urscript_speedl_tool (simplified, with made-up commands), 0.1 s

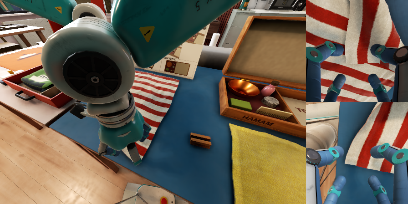R -59 258 106, -1 100 0, 86 1 51, 53, tips 0 -33 124, 33 0 123, 0 33 123, -33 0 123. L -150 251 315, -1 100 0, -70 0 -71, 54, tips 0 34 123, 33 0 123, 0 -34 123, -33 0 123. Base. Head 8 45. Camera 320, 0 71 71, 100 0 0

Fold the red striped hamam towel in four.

right: speedl(in_tool([0.000, 0.000, 0.000, 0.00, -0.03, -0.04]), a=5)
right: rq_move(148)
right: set_thumb([0.000, 0.000, 0.000])
right: set_index([0.000, 0.000, 0.000])
right: set_middle([0.000, 0.000, 0.000])
right: set_ring([0.000, 0.000, 0.000])
left: speedl(in_tool([0.000, 0.000, 0.000, 0.00, 0.00, 0.00]), a=5)
left: rq_move(147)
left: set_thumb([0.000, 0.000, 0.000])
left: set_index([0.000, 0.000, 0.000])
left: set_middle([0.000, 0.000, 0.000])
left: set_ring([0.000, 0.000, 0.000])
set_base([0.000, 0.000, 0.00])
set_head([0.00, 0.00])
